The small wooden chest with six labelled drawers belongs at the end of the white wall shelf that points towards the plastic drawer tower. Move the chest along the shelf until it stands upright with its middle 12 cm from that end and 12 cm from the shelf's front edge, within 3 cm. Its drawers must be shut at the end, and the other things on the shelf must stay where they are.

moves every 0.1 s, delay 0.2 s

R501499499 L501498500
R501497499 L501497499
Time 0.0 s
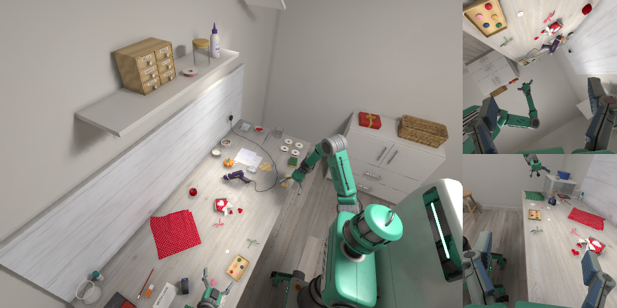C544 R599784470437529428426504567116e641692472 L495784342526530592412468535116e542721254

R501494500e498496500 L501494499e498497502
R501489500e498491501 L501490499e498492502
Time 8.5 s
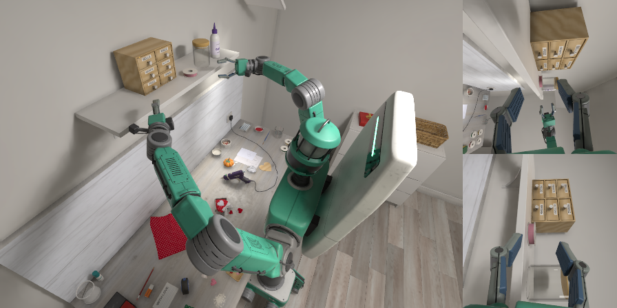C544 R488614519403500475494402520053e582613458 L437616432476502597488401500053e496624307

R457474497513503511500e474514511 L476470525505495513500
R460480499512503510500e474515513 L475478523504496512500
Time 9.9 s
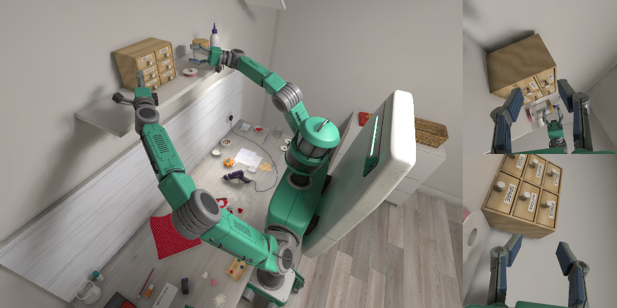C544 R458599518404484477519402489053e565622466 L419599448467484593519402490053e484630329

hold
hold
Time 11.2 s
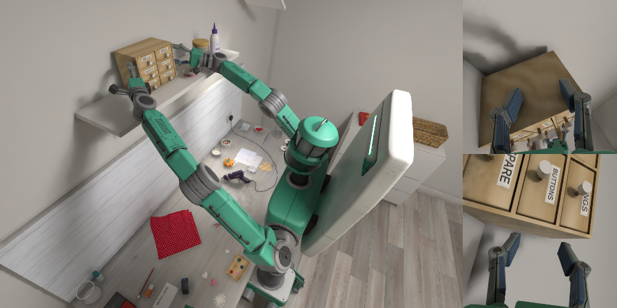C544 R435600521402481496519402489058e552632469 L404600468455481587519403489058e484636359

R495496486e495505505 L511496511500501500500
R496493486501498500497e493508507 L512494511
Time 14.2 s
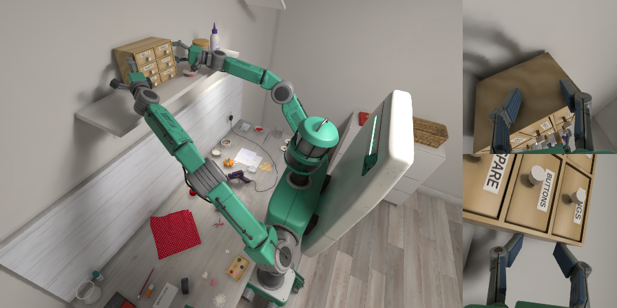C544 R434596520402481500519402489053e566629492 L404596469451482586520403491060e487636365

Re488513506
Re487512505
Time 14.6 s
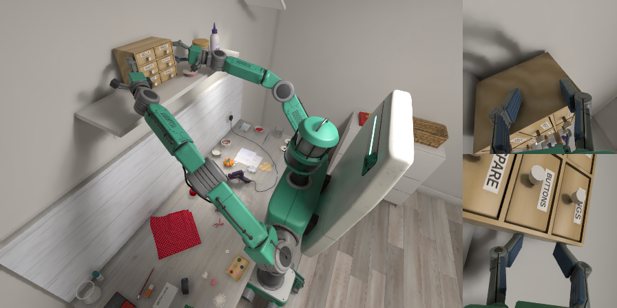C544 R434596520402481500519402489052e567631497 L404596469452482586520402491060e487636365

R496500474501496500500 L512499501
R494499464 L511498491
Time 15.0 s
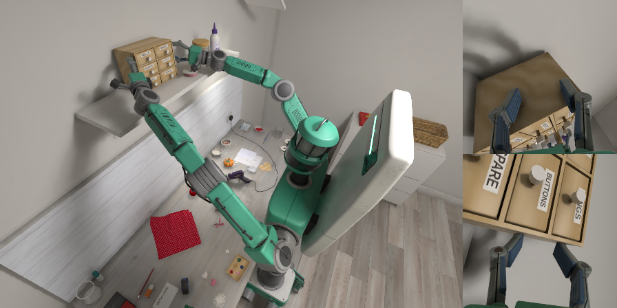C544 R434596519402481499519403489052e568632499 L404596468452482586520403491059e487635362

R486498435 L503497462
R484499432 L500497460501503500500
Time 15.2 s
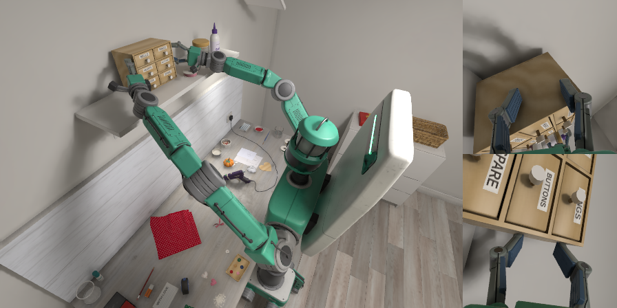C544 R434596514402481499519403489052e568631498 L404596463451482585520403491059e486633355

R482500433 L498498461
R482500435 L497498463
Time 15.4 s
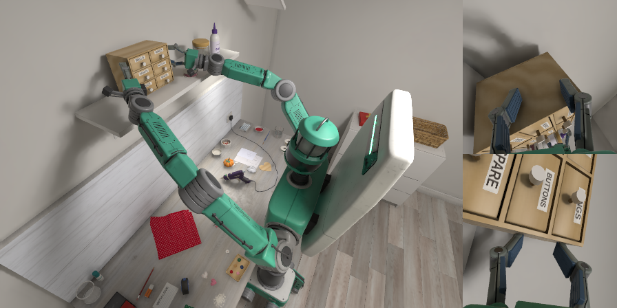C544 R431595504402481499519403489052e567629494 L402596453451481585520403490059e484631345

R482501437 L497498465
R482502438500496500500 L497498466
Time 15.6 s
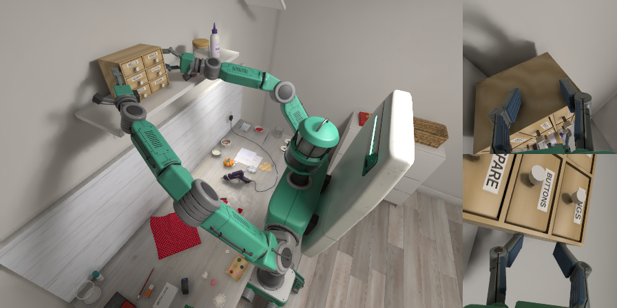C544 R428595493402481499519402489052e564628488 L399596441450481585520402490059e483631336

R484502444 L499499472
R487503452 L501500480
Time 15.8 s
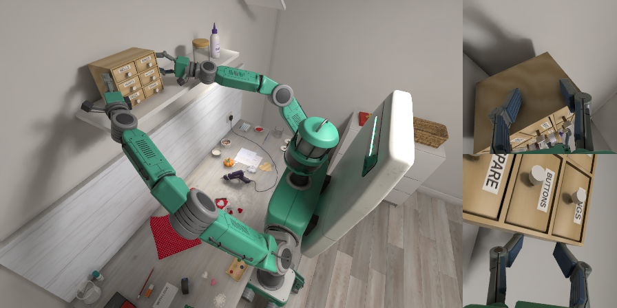C544 R424596482402481499519402489052e561628481 L395596431450481585520402490059e482631328

R491505463 L504501492500503501500
R494508473 L507502502
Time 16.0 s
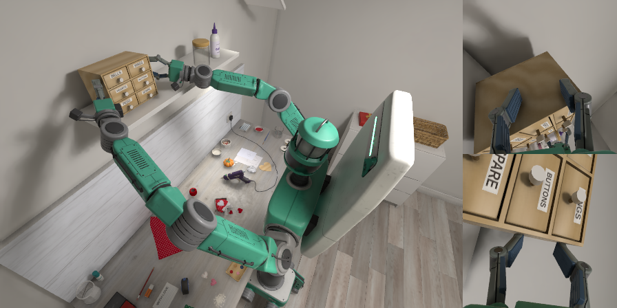C544 R420596473402481498519402489052e557629473 L392597421450481585520402490059e482632322

R497511482 L510505511
R498513487500496500490 L511508516
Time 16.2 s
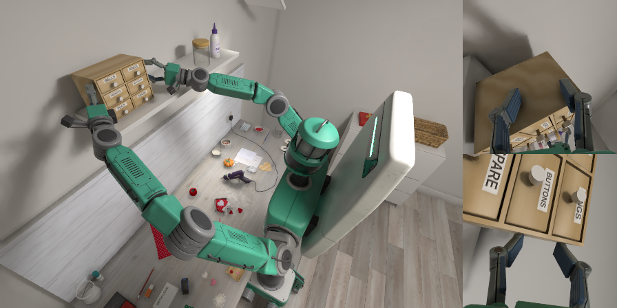C544 R418596467402481498519403488052e554630468 L389597415450480585520403489059e481634319

R498512488
R496510489499497498490 L509505518
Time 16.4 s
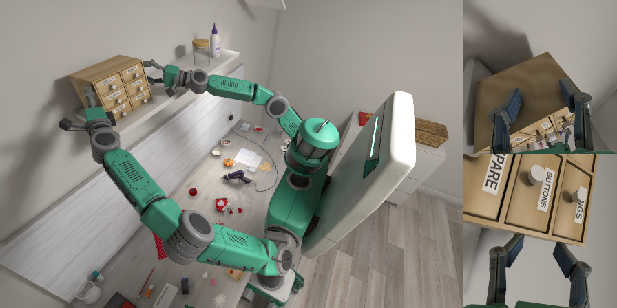C544 R418597465402480498520403488052e554630468 L389598413450479584521403489059e480635317

R495509489499497498510
R496508488500497499490
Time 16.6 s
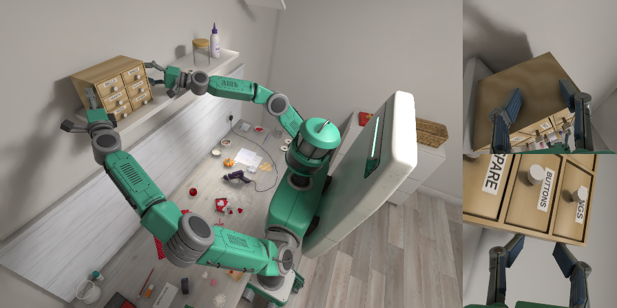C544 R418598465402479497521403488051e554631471 L390599413450479584521403488058e479636316

R497507487500497499507
hold
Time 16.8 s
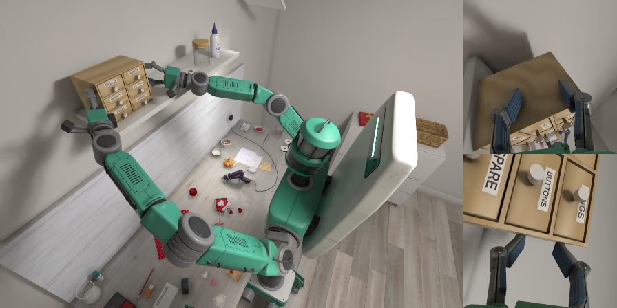C544 R418598465402480497521403488046e554631471 L390599413450479584521403488058e479636316

hold
hold
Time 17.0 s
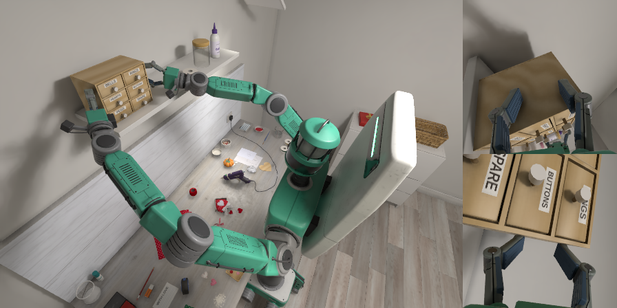C544 R417598465402479497521403489059e553632471 L390599413451479584521403488058e479636316

hold
hold
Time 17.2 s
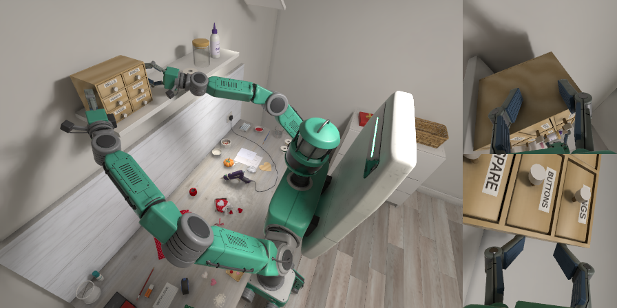C544 R417599465402479497521403489053e553632472 L390599413450479584521403488058e479636316

R502505495 L506501509
R506505502500497498520 L502500501498503499521
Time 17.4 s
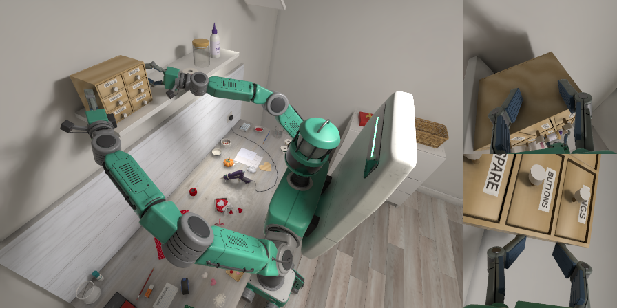C544 R418599465402479497521403489052e553631472 L390599413450479584521403488058e479636316

R513503509500496499500 L501499491499504499500
R523497515500496500540 L503495479499505500540
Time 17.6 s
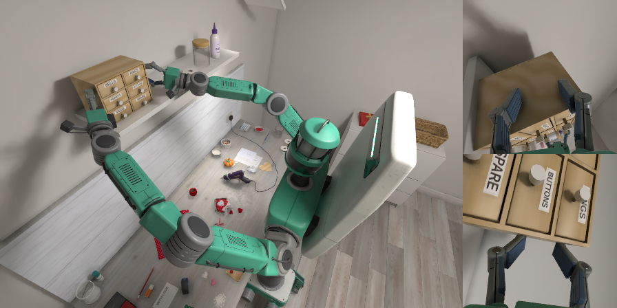C544 R418599465402480497521403489052e554631473 L390599413451479585521403488057e479636316

R536494515500495500540 L512493467500505501540
R548493508500493500537 L523492460500506501540
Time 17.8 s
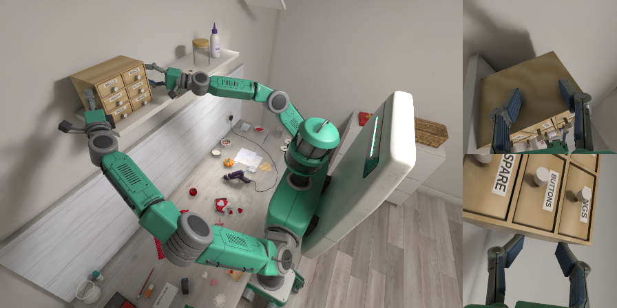C544 R419600466402481494520403490057e556631477 L389600412453481586519403488058e479636316

R554493501500492500500 L531494458500507500530
R552495496501491500500 L533495461500508500500
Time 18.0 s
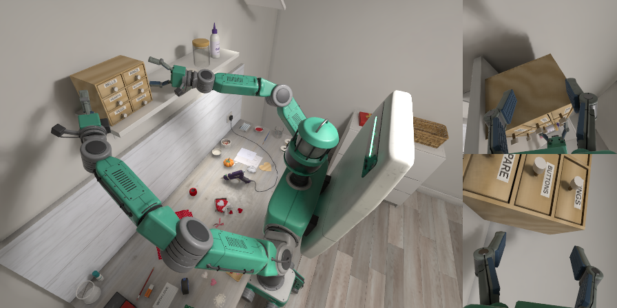C544 R425599470402481491520402490100e562629486 L390599405457481588519403488086e481636310

R541498495501491500500 L528497471499509500500
R529499497500492500500 L519499480499509500500
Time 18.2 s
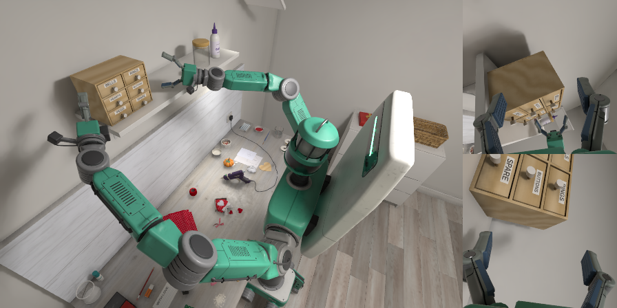C544 R437598470403480486521403492115e572627495 L396598396461480590519403487098e484637301

R515500500500494499500 L510500491
hold
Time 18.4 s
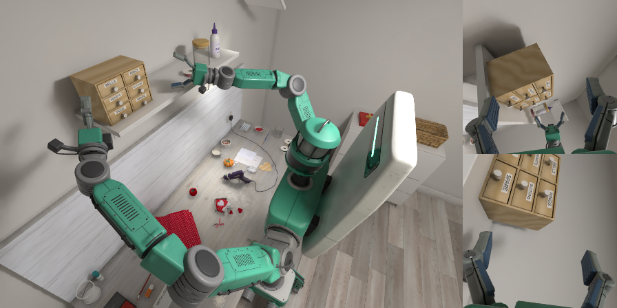C544 R447597468404480479522403492115e579627502 L402597388467480592518403486116e486638294

hold
hold
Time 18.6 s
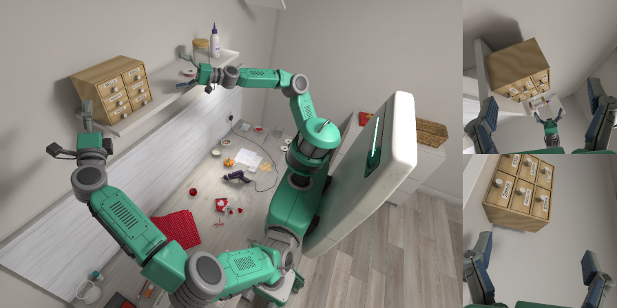C544 R450597468405481475522403493115e582627504 L405597385471480594518403485116e487639292

hold
hold
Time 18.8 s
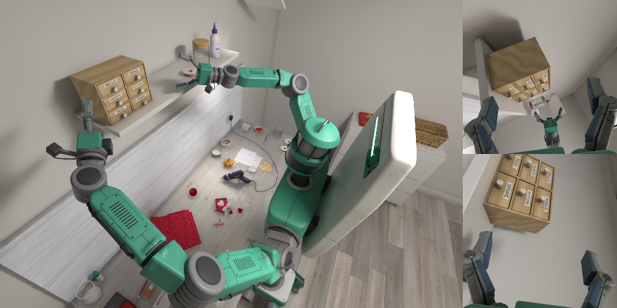C544 R450597468405481475521403493115e582627504 L404597386471481594518403485116e487639292

R503498501
R503498502 L504497501
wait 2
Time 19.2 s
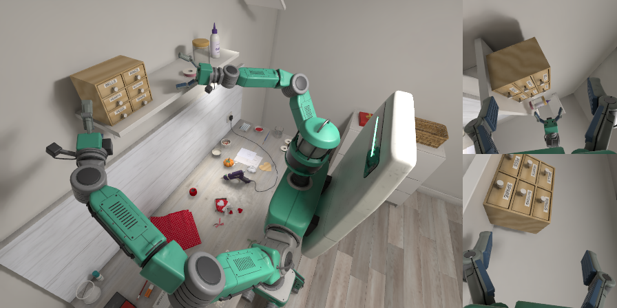C544 R450597468405481474521403493115e582627504 L404597385471481594518403485116e487638292

hold
L502498501
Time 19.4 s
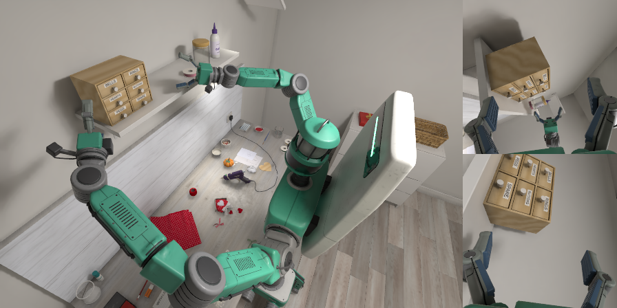C544 R450597468405481474521403493115e582627504 L405597386471481594518403485116e487638292

hold
hold
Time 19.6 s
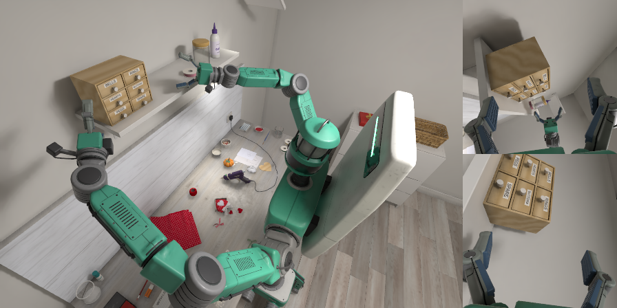C544 R450597468405481474521403493115e582627504 L405597386471481594518403485116e487638292

hold
hold
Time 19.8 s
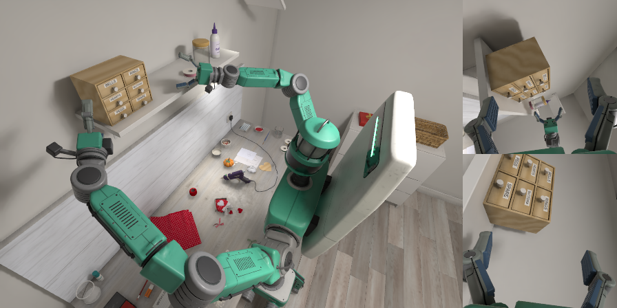C544 R450597468405481474521403493115e582627504 L405597386471481594518403485116e487638292

hold
hold
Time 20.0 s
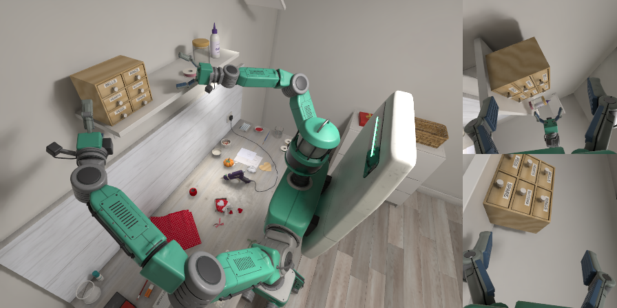C544 R450597468405481474521403493115e582627504 L405597386471481594518403485116e487638292

hold
